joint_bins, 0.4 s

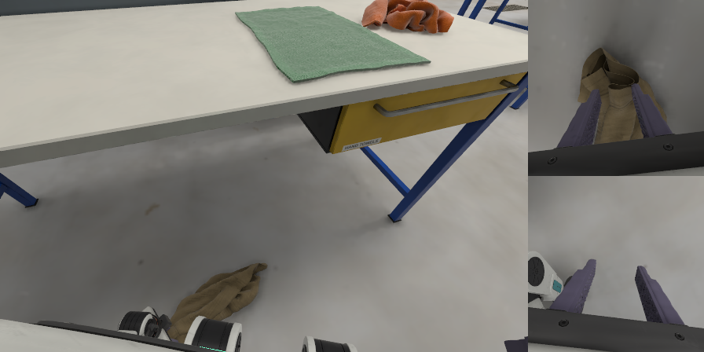R joints 62 114 -79 140 -94 72 38, 218 -417 538, 0 0 -100, -18 -98 0, 60. L joints -21 13 0 68 -164 48 137, 168 339 70, 0 0 -100, 60 80 0, 47. Torso joints 11. Base. Head 9 49. Camera 147 12 977, 65 10 -75, 15 -99 0

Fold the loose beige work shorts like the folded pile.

128 128 128 128 128 128 128 120 138 126 127 106 129 117 123 87 128 128 128 128 128 128
